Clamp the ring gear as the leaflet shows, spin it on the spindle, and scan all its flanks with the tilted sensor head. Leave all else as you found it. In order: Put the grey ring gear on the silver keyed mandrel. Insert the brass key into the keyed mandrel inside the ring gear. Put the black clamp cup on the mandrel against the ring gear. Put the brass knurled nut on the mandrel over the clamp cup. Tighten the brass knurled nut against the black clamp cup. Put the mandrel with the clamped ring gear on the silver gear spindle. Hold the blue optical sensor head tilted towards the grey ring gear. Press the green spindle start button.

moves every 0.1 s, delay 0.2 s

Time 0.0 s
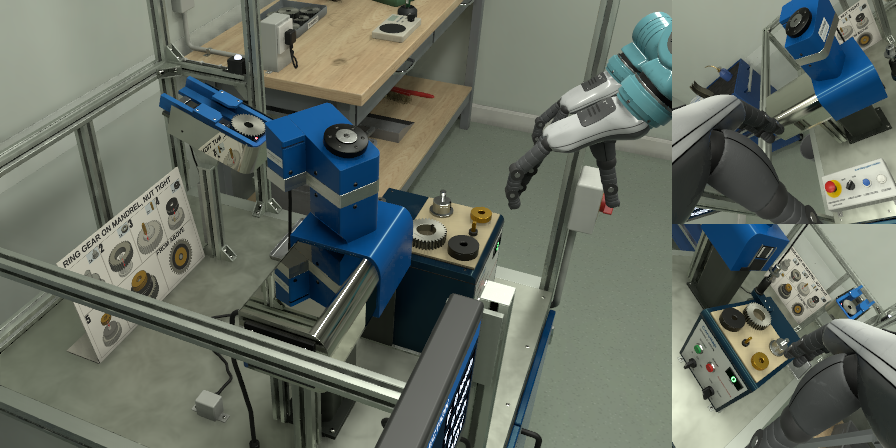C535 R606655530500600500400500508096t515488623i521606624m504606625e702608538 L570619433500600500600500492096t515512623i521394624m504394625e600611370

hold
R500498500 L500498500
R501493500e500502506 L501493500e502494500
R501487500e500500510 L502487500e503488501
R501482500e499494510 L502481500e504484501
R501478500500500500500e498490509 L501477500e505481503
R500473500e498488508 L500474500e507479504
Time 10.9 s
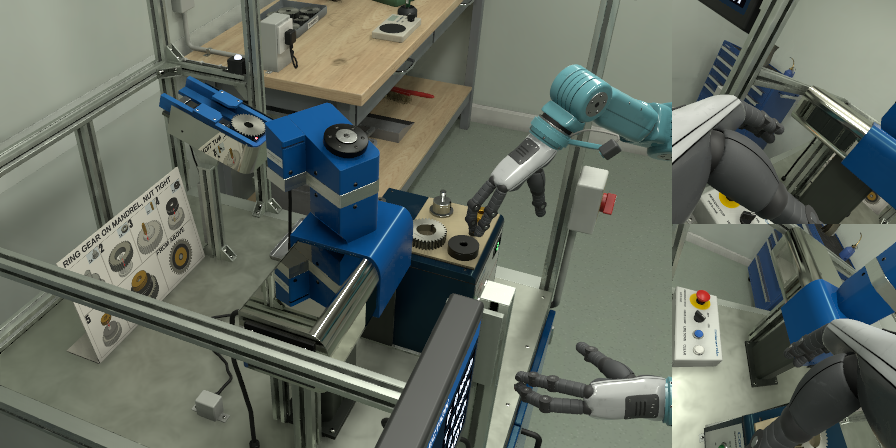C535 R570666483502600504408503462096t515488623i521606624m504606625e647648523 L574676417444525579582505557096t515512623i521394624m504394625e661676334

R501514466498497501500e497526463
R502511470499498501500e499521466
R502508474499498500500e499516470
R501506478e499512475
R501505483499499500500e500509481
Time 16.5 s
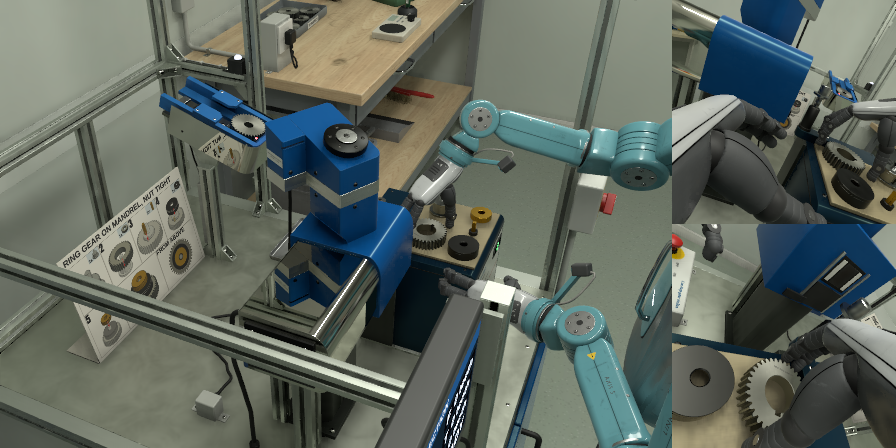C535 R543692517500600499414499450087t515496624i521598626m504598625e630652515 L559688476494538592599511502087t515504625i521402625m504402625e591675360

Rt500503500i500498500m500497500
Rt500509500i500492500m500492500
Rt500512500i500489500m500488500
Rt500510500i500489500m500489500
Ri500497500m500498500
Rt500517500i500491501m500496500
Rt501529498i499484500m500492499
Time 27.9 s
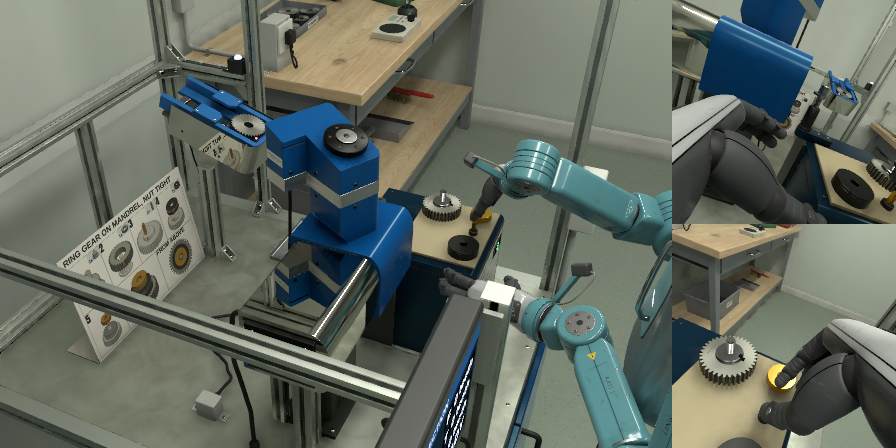C535 R566683521461590518543500590011t515529624i515565626m506544575e640670489 L559688476494538593599511502087t515504625i521402625m504402625e591675360

R500516501
R499515500
R500510500
hold
hold
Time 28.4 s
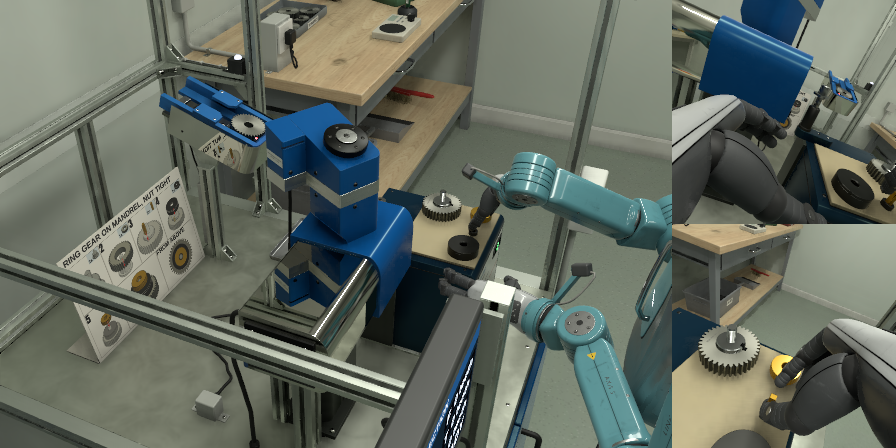C535 R566689521462591518543500590011t515529624i515565626m506544575e642671488 L559688476494538593599511502087t515504625i521402625m504402625e591675360

R500500500
Rt500503500i500497500
Rt500506500i500495500
Ri500495500
Rt500505500i501494500
Rt500505500i501494500
Rt500505500i501494500
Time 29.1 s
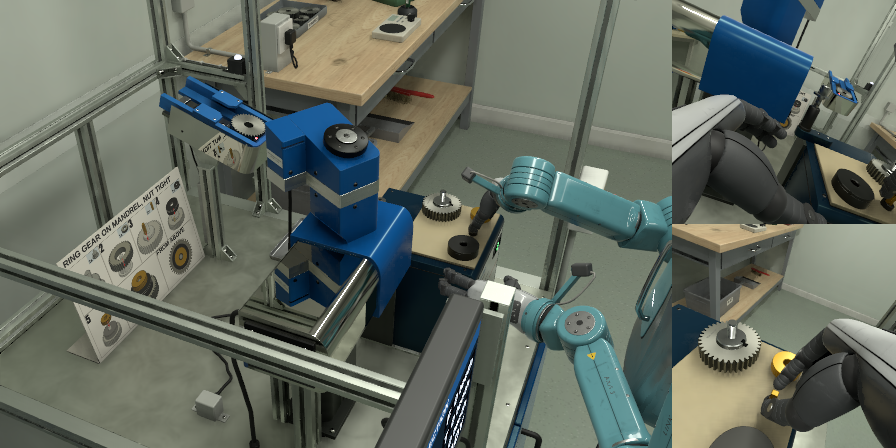C535 R566690521461590518543500590004t515533625i515561626m506544575e643671487 L559688476494538593599511502087t515504625i521402625m504402625e591675360

Rt500505500i501494500
Rt500502500
Rt501505498i501494497m500500499
Rt501510496i501489495m500500497
R500499500t502514494i502487494
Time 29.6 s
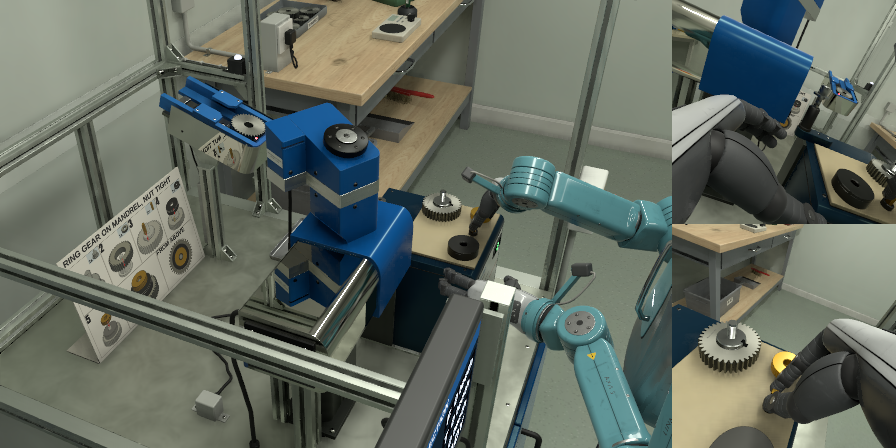C535 R566690521461590518543500590000t515537625i517555627m506544575e643671487 L559688476494538593599511502087t515504625i521402625m504402625e591675360

R499490502t501514495i502488495m500500497
R497481506500501500500m500500497
R489480519500503500500m500500497
R482485531501504500500i502487495m500500497e477485517
R480491536502504500500
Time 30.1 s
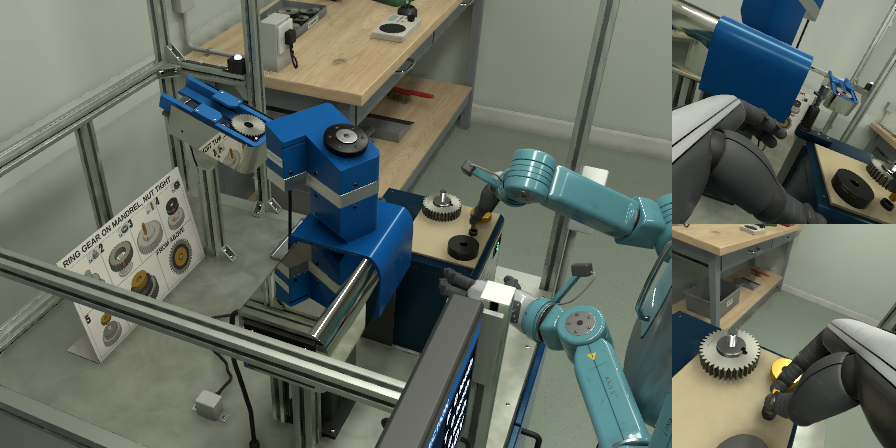C535 R565686522461590519543500590000t515538624i516554625m506544571e641670488 L559688476494538593599511502087t515504625i521402625m504402625e591675360

R482497534501504500500m500500497
R489500521
hold
Rt502513496m500500497
hold
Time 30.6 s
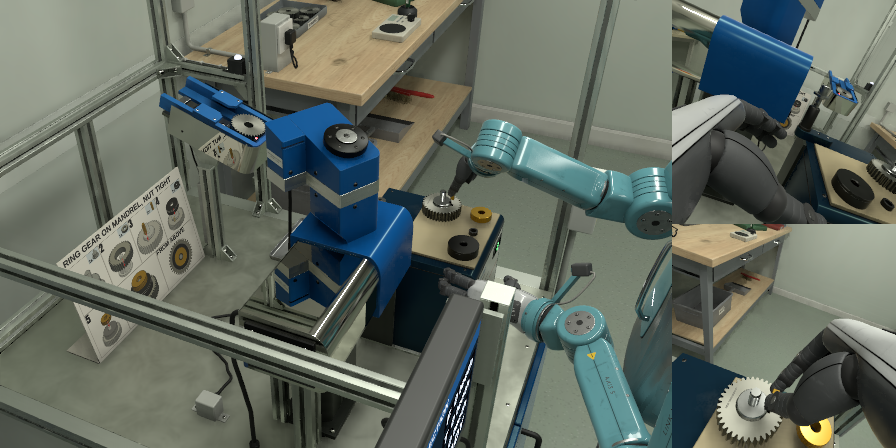C535 R557682538463590522549499587000t515538624i516554625m506544567e631663495 L559688476494538592599511502087t515504625i521402625m504402625e591675360

hold
R500501500m500501498
R500502500
R500503500499500501500
R500504500
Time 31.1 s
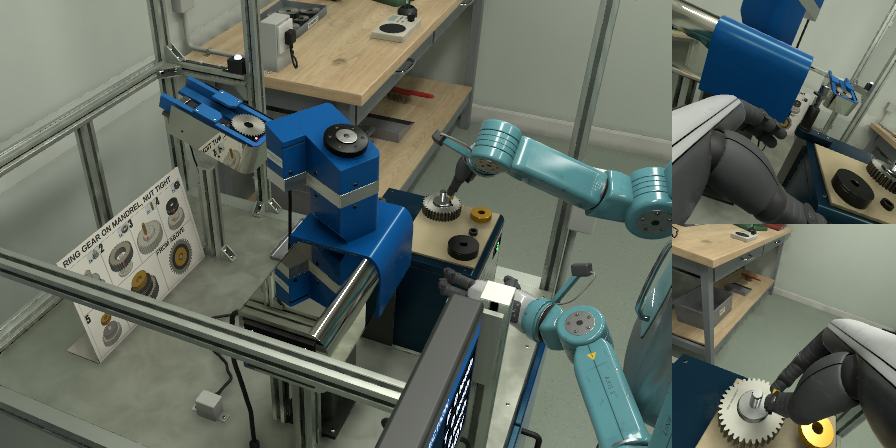C535 R557682538463590522549499587000t515539624i516554625m506545563e631663495 L559688476494538593599511502087t515504625i521402625m504402625e591675360

R500504500500500500500
R500504500
R500505500
R500506500
R500506500
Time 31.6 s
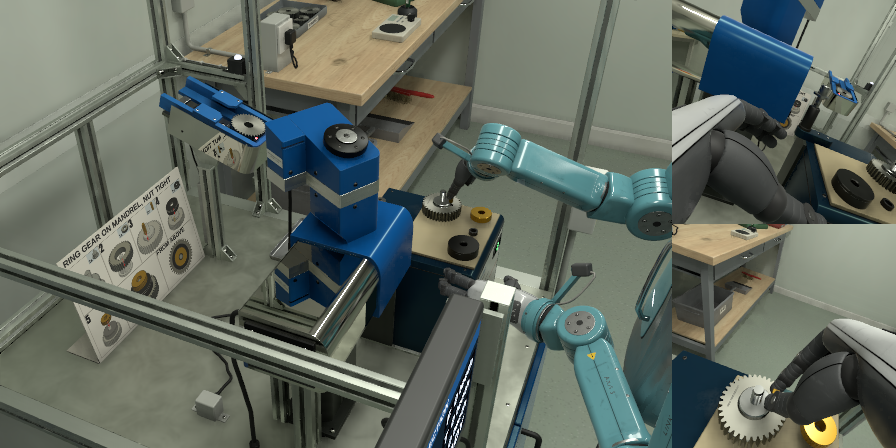C535 R557684538463590522549499587000t515539624i516554625m506545563e632663495 L559688476494538593599511502087t515504625i521402625m504402625e591675360

R500505500
R500505500
R500505500
R500504500
hold
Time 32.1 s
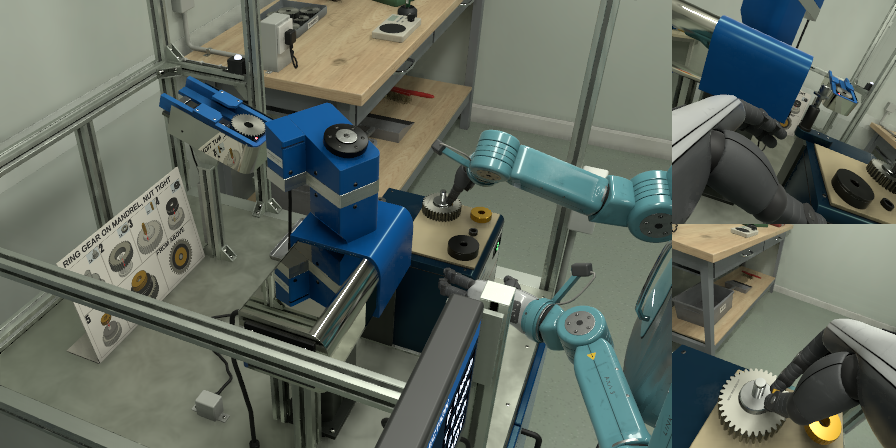C535 R557687538463590522549499587000t515538624i516554625m506545563e632664494 L559688476494538593599511502087t515504625i521402625m504402625e591675360

R500500500
hold
hold
hold
hold
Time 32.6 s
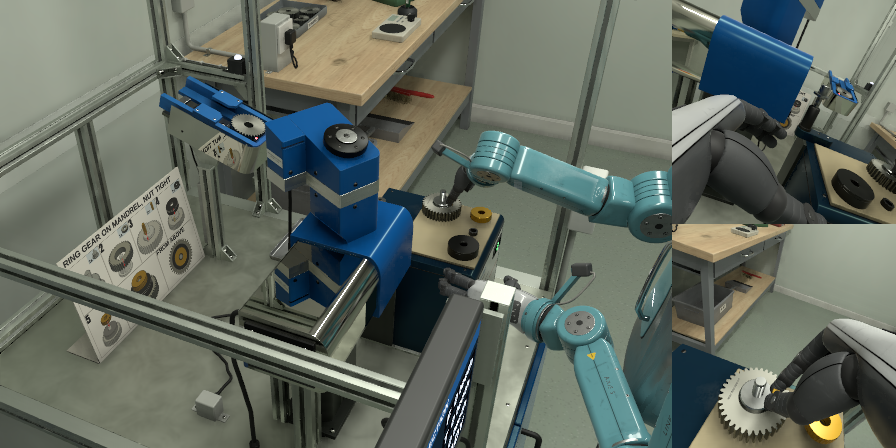C535 R557687538463590522549499587000t515539624i516554625m506545563e632664494 L559688476494538593599511502087t515504625i521402625m504402625e591675360

hold
Rt502512496i502488496
Rt501506498i501494498
Rt500499500i500500499
Ri500501500
Rt500498500i500502500
Rt500498500i500502500
Rt500497500i499503500
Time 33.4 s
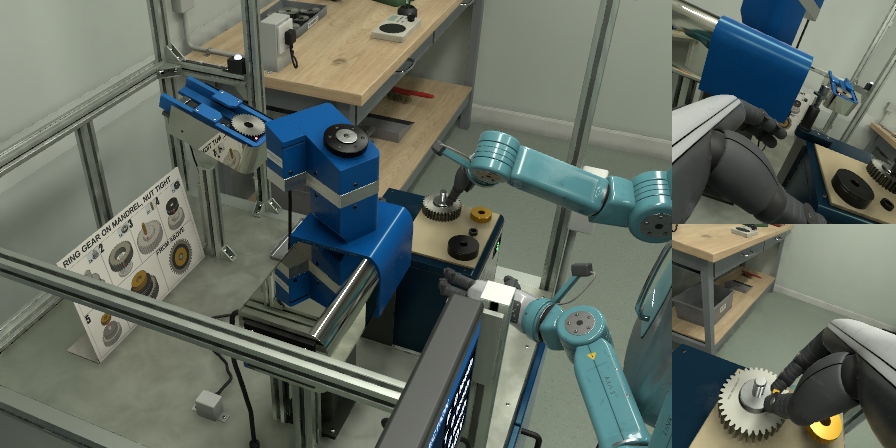C535 R557687538463590522549499587000t515537624i516555625m506545563e632664494 L559688476494538593599511502087t515504625i521402625m504402625e591675360

Rt500495500i499506500m500500502
Rm500499507
Rm500499505
Rm500499507
Rm500501504
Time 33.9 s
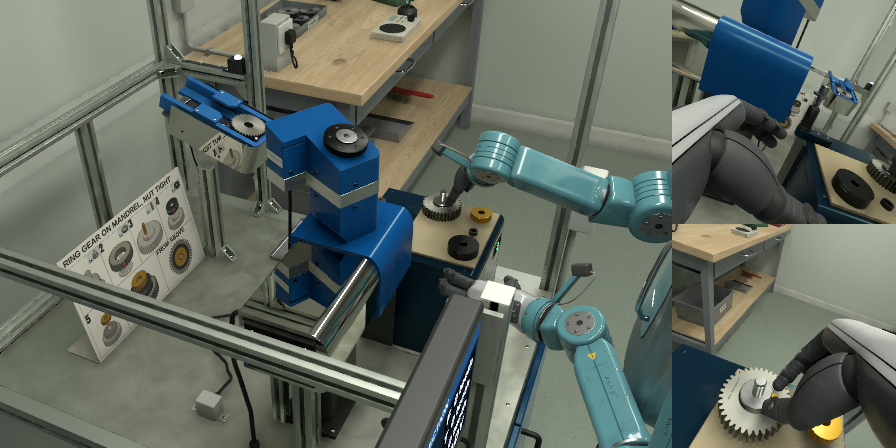C535 R557687538463590522549499587006t515532624i515561626m506545565e632664494 L559688476494538593599511502087t515504625i521402625m504402625e591675360

hold
R500494497500498499500m500500502
R500484494500494497500m500500502
R500481486499486493500
R500485478499478489500m500500502
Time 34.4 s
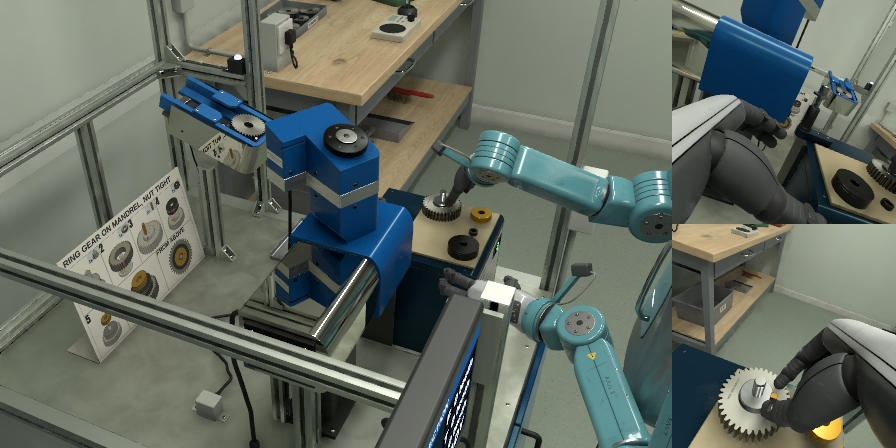C535 R557686537463591521547499588007t515531624i515562626m506544572e632664495 L559688476494538593599511502087t515504625i521402625m504402625e591675360

R500491480500480490500m500499501
R500497490500490495500
hold
R500500500
R500500500500500500500
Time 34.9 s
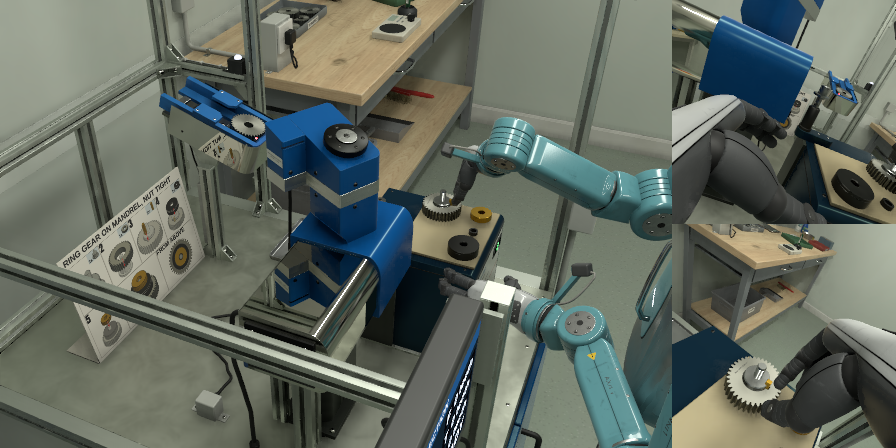C535 R557680529471595512522495597007t515531624i515562626m507544574e633664496 L559688476494538593599511502087t515504625i521402625m504402625e591675360

Rt500498500i500503500m500500501
Rt500489502i500514502m499499511
Rt500473502i500528502m498513535
Rt501467501i504534500m496543548
Rt501468497i503527497m498555538
Rt500479496i505517496m500546517
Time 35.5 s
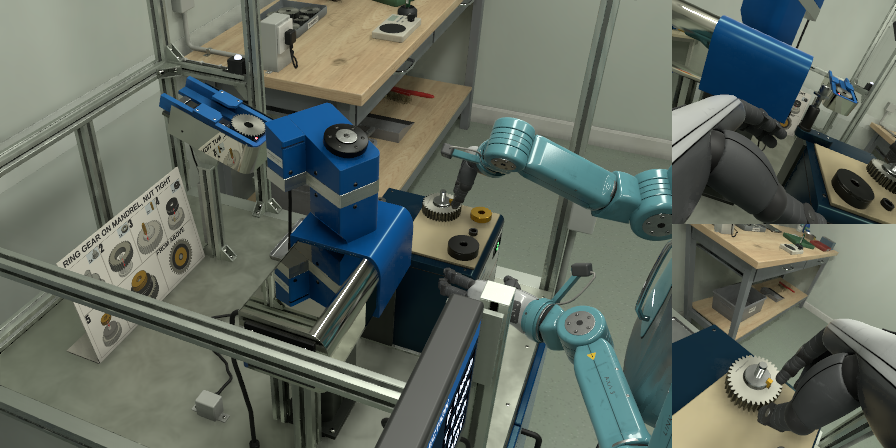C535 R557681529471595511522495597035t515515627i515582628m505547597e633664496 L559688476494538593599511502087t515504625i521402625m504402625e591675360

Rt500489497m501525502
Rm501514499
Rm500508500
Rt500501500i501503499m500499500
R500501492500493496500t500506501i501497499m500490500
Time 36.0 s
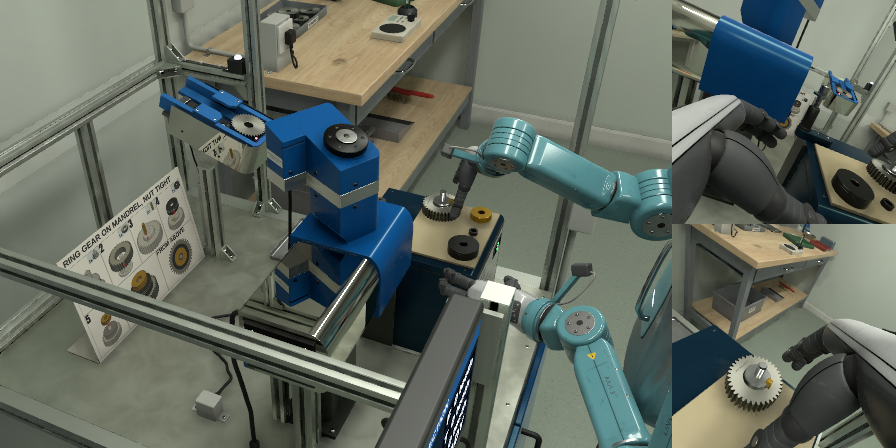C535 R557680529471595511522495597096t515488623i520601626m504602625e633664496 L559688476494538593599511502087t515504625i521402625m504402625e591675360

R500502479499481490500t500511501i500492500m500488500
R500504470499473487500t500514501i500491499m500488500e506501506
R500505467499471486500t500506500i500497499m500495500
R500505467499471485500t500505500i500496500m500496500
R500505467499471485500t500503500
